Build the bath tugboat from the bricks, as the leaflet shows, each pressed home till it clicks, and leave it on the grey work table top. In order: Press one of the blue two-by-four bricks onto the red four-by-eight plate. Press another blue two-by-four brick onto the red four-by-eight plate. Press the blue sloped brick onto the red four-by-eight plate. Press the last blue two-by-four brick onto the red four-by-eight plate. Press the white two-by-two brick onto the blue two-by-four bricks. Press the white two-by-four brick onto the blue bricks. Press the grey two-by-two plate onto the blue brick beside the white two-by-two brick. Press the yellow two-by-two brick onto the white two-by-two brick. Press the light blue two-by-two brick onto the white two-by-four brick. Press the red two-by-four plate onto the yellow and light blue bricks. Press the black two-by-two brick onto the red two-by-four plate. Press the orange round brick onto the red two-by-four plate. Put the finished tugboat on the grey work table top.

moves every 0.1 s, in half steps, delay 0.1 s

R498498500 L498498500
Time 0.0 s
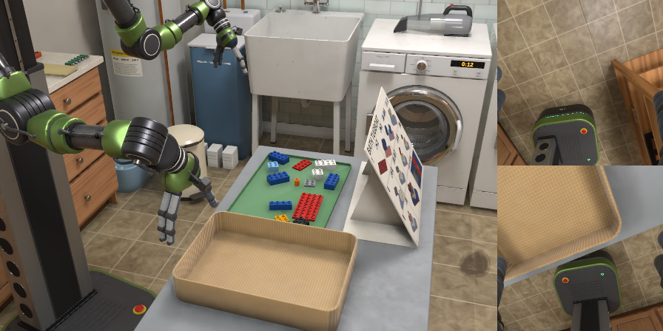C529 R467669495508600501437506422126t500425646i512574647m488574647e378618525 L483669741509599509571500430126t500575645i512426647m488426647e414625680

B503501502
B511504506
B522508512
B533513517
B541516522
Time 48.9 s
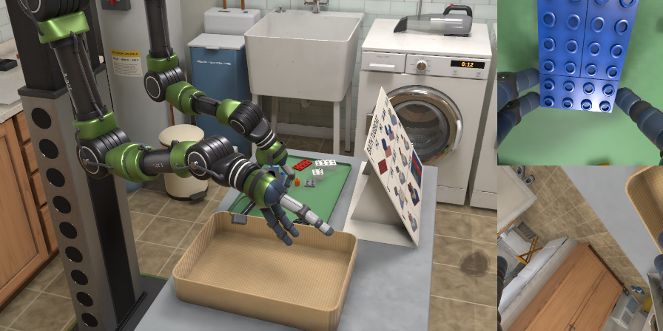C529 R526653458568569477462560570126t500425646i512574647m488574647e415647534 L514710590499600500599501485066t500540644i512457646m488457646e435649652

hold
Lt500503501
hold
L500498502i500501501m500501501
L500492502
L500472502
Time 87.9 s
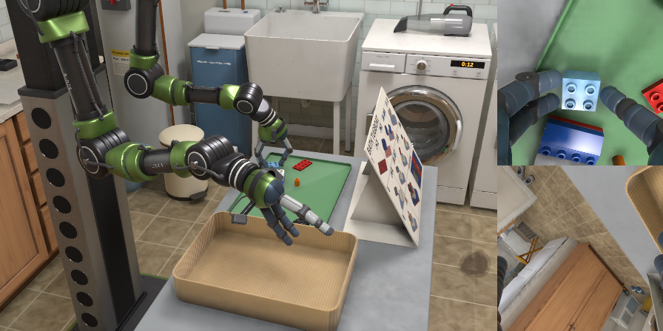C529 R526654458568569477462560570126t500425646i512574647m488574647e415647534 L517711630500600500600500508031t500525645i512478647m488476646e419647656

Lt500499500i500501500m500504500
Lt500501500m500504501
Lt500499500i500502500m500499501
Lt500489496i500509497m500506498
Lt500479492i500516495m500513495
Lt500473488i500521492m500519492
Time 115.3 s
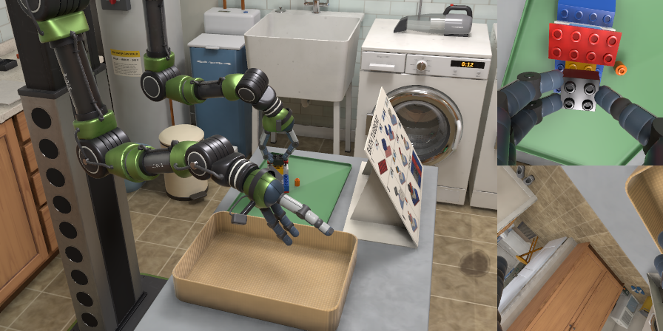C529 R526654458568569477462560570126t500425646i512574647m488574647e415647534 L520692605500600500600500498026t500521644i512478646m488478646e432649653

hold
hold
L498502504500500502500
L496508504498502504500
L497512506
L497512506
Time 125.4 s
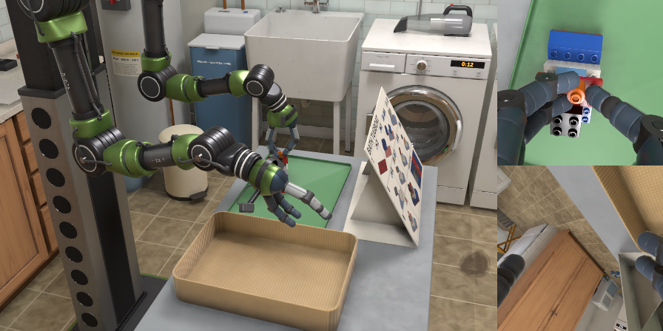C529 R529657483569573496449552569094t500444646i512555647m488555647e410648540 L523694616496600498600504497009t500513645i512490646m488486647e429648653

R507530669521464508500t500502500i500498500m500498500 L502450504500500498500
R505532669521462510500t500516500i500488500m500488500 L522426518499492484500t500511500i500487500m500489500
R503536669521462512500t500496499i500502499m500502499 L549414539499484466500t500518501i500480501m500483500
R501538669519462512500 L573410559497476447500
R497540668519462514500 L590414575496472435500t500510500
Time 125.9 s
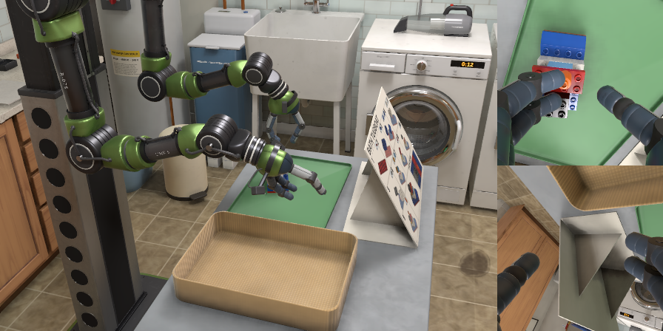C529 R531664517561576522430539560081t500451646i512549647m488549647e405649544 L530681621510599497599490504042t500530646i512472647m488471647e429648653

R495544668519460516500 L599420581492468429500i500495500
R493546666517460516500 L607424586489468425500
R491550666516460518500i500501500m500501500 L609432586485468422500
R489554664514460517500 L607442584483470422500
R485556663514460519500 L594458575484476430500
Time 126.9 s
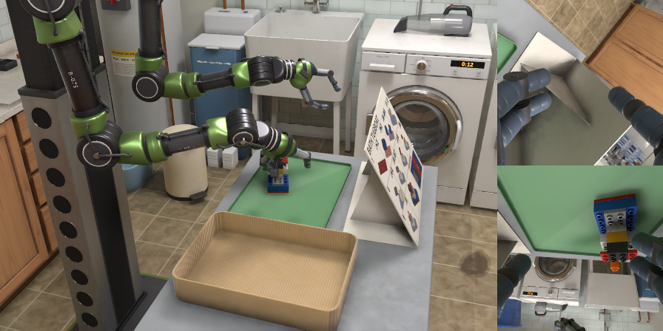C529 R525686584519579559402509519087t500447645i512552647m488552647e411648547 L563662646576565497561430537050t500534645i512467647m488467647e424648652

R470544628507470517500
R473536602505476514500
R482520565
R489510533502492504500
hold
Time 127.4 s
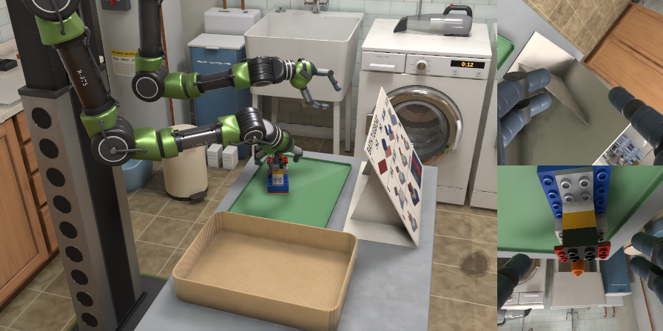C529 R520693603502578563400500504087t500447645i512552647m488552647e416647550 L563662646577564497560430537050t500534645i512467647m488467647e424648652

R498500502
L498498500
hold
R498508502t500505500i500495500m500495500
R497522508
R499538516t500501500i500499500m500499500
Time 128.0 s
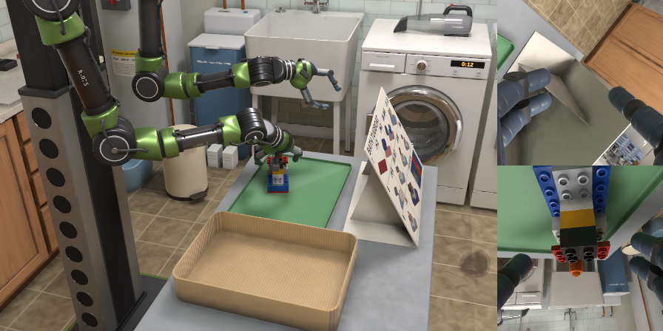C529 R520694604502578563400500503081t500451645i512549646m488549646e417647550 L563662646577564497560430537050t500534645i512467647m488467647e424648652

R498550520t500506500i500495500m500495500
R500558522t500501500i500499500m500499500
R500560522t500509500i500493500m500493500
R500558522t500499500i500499500m500499500
R498552520
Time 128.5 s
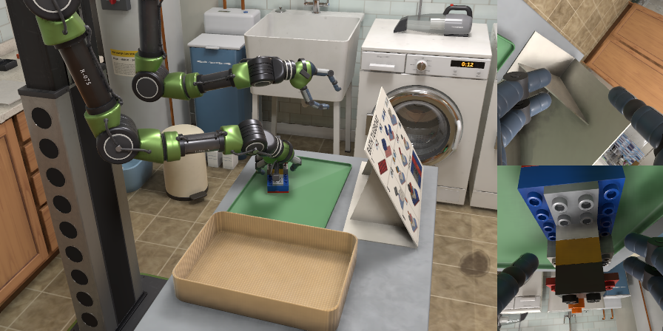C529 R520705608502578563400500503071t500456646i512544647m488544647e419646552 L563662646577564497560430537050t500534645i512467647m488467647e424648652

R499540516i500502500m500502500
R497524508
R498510504
hold
Rt500505500i500495500m500495500
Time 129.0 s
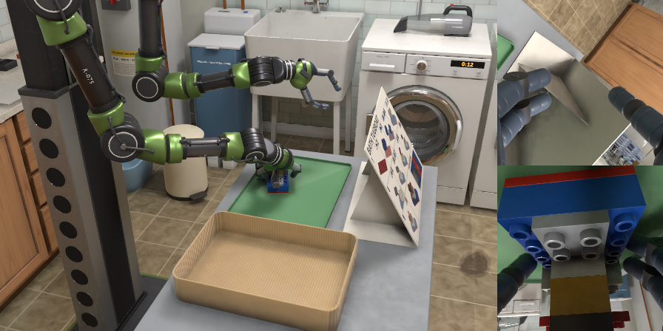C529 R520711610502578563400500503076t500453646i512546647m488546647e421646552 L563662646577564497560430537050t500534645i512467647m488467647e424648652

hold
Rt500505500i500495500m500495500
Rt500505500i500495500m500495500
Rt500505500i500495500m500495500
Rt500505500i500495500m500495500
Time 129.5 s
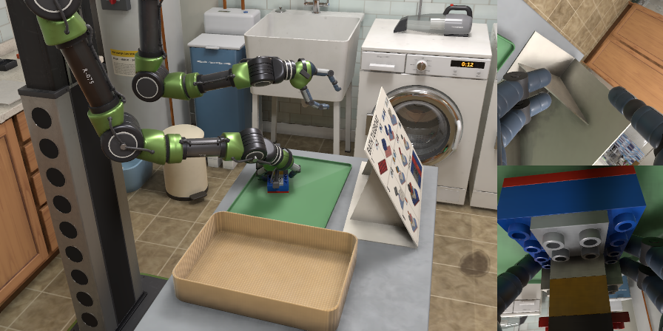C529 R520711610502578563400500503062t500460646i512539647m488539647e421646552 L563662646577564497560430537050t500534645i512467647m488467647e424648652

Rt500501500i500499500m500499500
Rt500505500i500497500m500497500
Rt500512498i500491499m500491499
Rt500520496i500485498m500485498
Rt500520495i500484497m500484497
Rt500521495i500482497m500482497
hold
Rt500520496
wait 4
R498498498
hold
hold
R498478498
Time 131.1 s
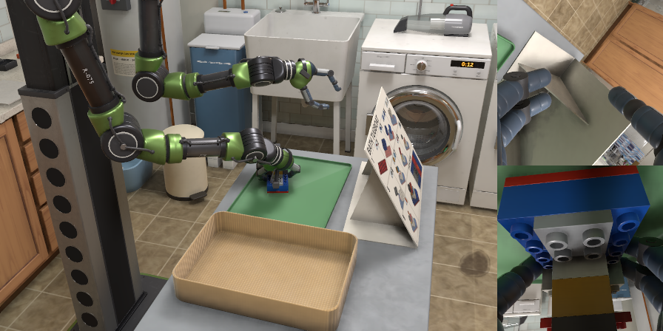C529 R520711610502578563400500503058t500463645i512538647m488538647e421646552 L563662646577564497560430537050t500534645i512467647m488467647e424648652

R497454494
R492424475
R484404450500502500500
R476404411500506500500
R469414377500512500500
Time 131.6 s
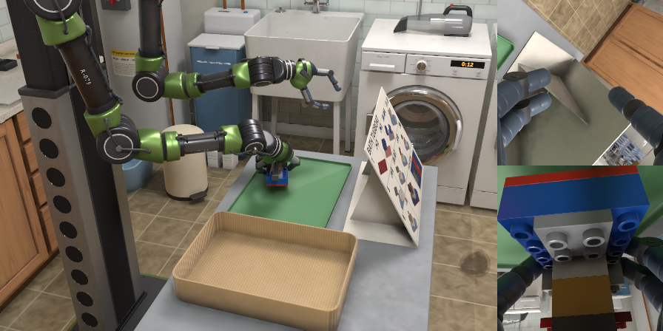C529 R519699606503578563400500504058t500463645i512538647m488538647e415647550 L563662646577564497560430537050t500534645i512467647m488467647e424648652

R461434352500520500500
R458450340500526500500
R457462335500534500500
R455472333500542500500
R455478333500550500500
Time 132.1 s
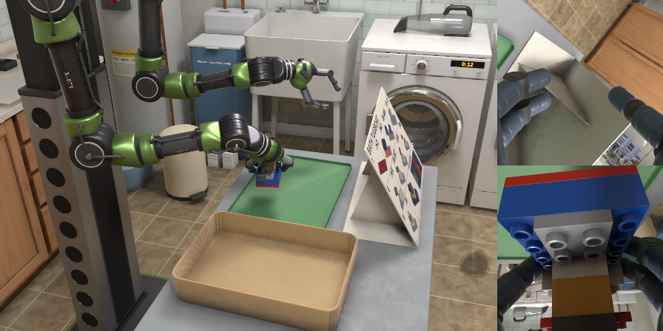C529 R512687576513578562402501520058t500463645i512538647m488538647e400649546 L563662646577564497560430537050t500534645i512467647m488467647e424648652

R453484331500556500500
R455486331500560502500
R455488331500564502500
R455490331498568502500
R455492333498570500500
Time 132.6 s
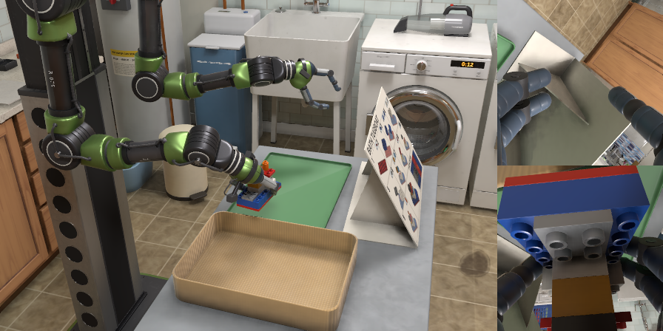C529 R504684543535577553417500556058t500463645i512538647m488538647e387648550 L563662646577564497560430537050t500534645i512467647m488467647e424648652

R455494333498570500500
R455496333498572500500
R455498331498572500500
R457498331498570500500
R457500331498568500500
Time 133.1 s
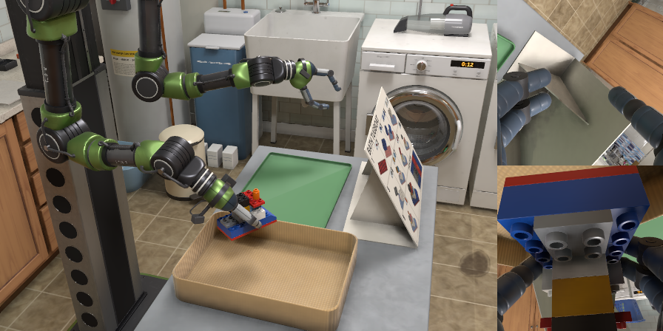C529 R496683509556577530452500588058t500463645i512538647m488538647e386647556 L563662646577564497560430537050t500534645i512467647m488467647e424648652

R457500331498564500500
R457504331500560500500
R457508331500556502500
R457514331500550502500
R457520333498544502500
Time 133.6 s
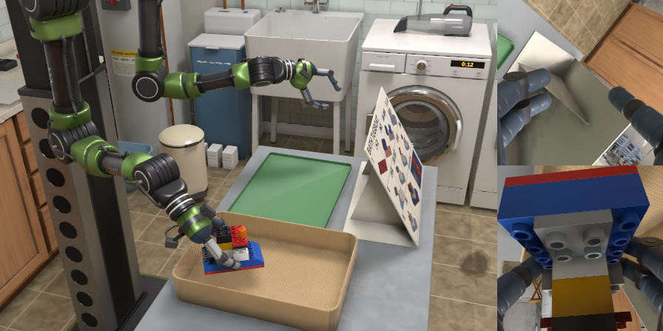C529 R488684475563577506492499600058t500463645i512538647m488538647e394648552 L563662646577564497560430537050t500534645i512467647m488467647e424648652

R459532336498536502500
R460548342498530500500
R465572358498520500500
R471592383498514500500
R479596422
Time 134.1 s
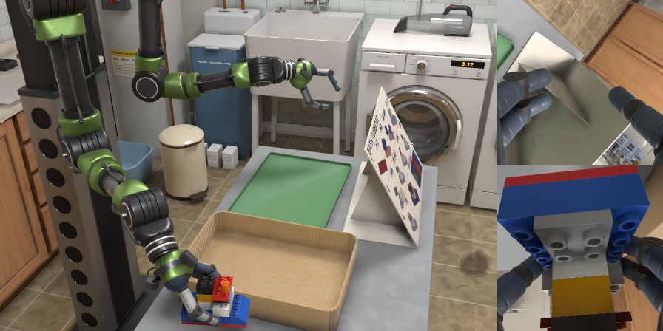C529 R481693444563577492513499599058t500463645i512538647m488538647e404648538 L563662645577564497560430537050t500534645i512467647m488467647e424648652

R488588455
R492560481
hold
hold
hold
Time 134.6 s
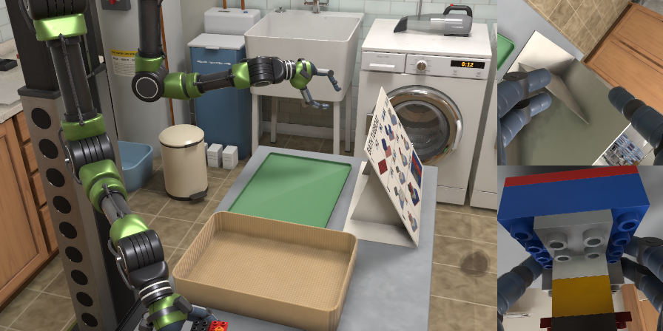C529 R479707436563577490515500599058t500463645i512538647m488538647e406648534 L563662645577564497560430537050t500534645i512467647m488467647e424648652

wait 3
R500498502
hold
R500498502
hold
hold
R500506502
R500516502
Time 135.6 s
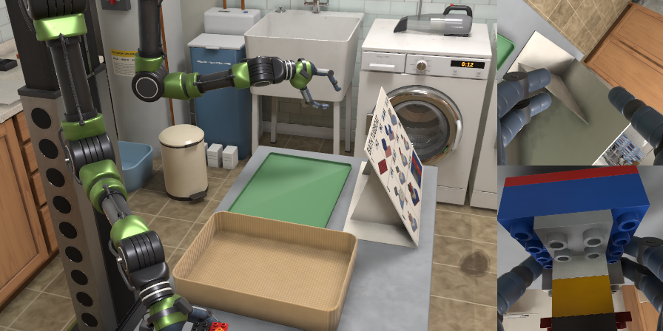C529 R479707436563577490516500599058t500463645i512538647m488538647e406648534 L563662645577564497560430537050t500534645i512467647m488467647e424648652

R498522502
R498522502
R498518500
R498514502
R498508502
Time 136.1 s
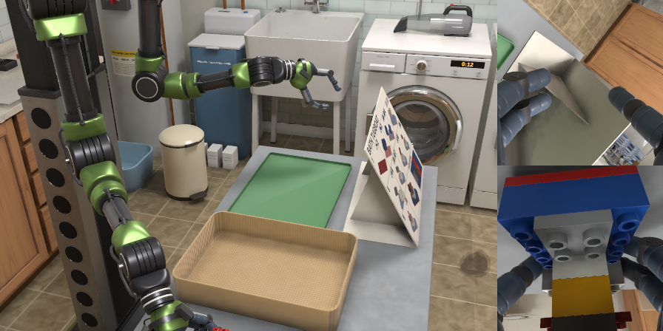C529 R479711436563577490516500599058t500463645i512538647m488538647e407647533 L563662645577564497560430537050t500534645i512467647m488467647e424648652

R498504502
hold
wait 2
Rt500510499i500491499m500491499
Rt500501500i500500501m500500501
Rt500499500i500502500m500502500
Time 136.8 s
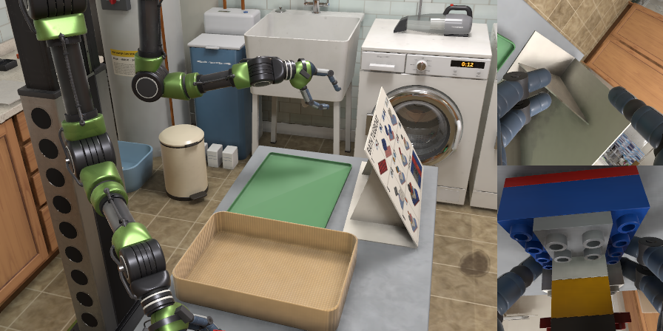C529 R479712436563577490516500599060t500462645i512539647m488539647e407647532 L563662645577564497560430537050t500534645i512467647m488467647e424648652

Rt500498500i500503500m500503500
Rt500497500i500504500m500504500
Rt500491500i500507500m500507500
Rt500483500i500515500m500515500
Ri500516499
Ri500510499
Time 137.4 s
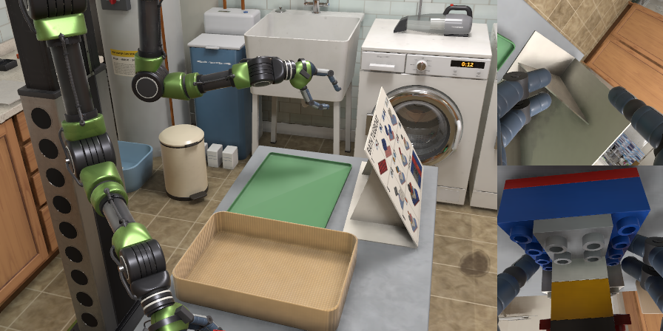C529 R479712436563577490516500599084t500449645i512550647m488550647e407647533 L563662645577564497560430537050t500534645i512467647m488467647e424648652

Ri500503499
Rt500499500
Ri500499500
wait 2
R494490501
R482476504
R463460507
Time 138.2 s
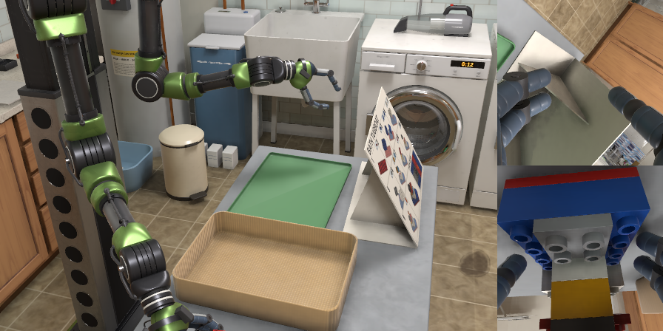C529 R479712436563577490516500599095t500443645i512556646m488555647e406648533 L563662645577564497560430537050t500534645i512467647m488467647e424648652

R445444509
R429434512498500496500
R418432515499500488500
R412436516498498482500
R408440518496498478500
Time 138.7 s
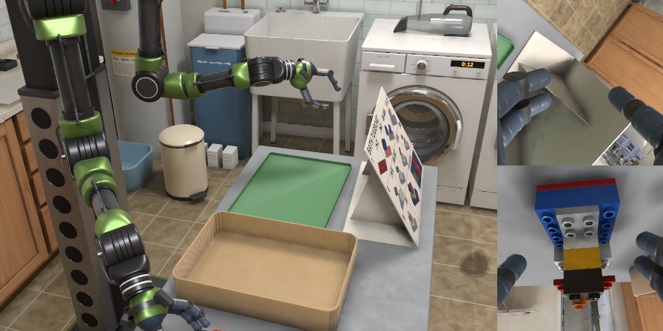C529 R467700438565575490516500599095t500443645i512555646m488556647e401649542 L563662645577564497560430537050t500534645i512467647m488467647e424648652

R408448516496500480500
R414456516497500484500
R433468512
R459480508
hold
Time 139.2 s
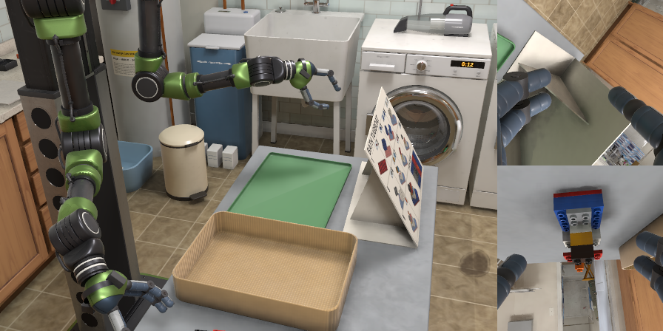C529 R451691441573567489515500599095t500443645i512555646m488556647e399649550 L563662646577564497560430537050t500534645i512467647m488467647e424648652

hold
hold
hold
hold
hold
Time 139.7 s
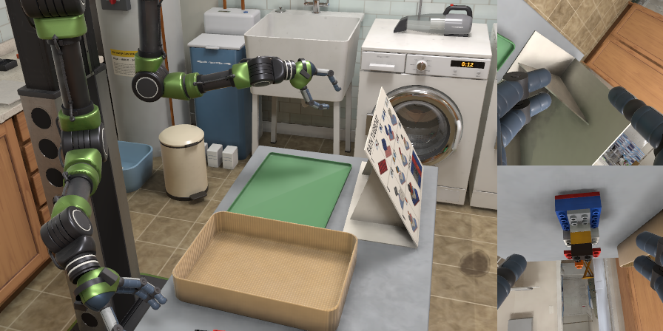C529 R450691441573567489515500599095t500443645i512555646m488556647e399649550 L563662645577564497560430537050t500534645i512467647m488467647e424648652

hold
hold
hold
hold
hold
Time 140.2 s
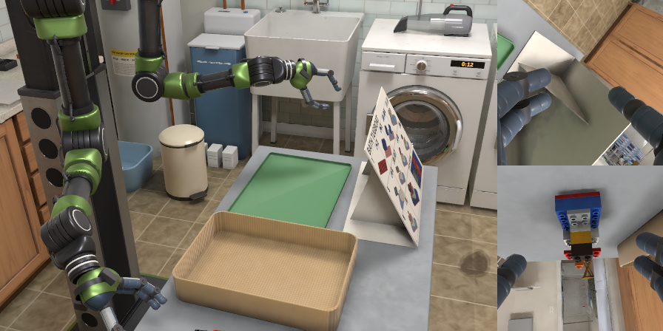C529 R450691441573567489515500599095t500443645i512555646m488556647e399649550 L563662645577564497560430537050t500534645i512467647m488467647e424648652

done
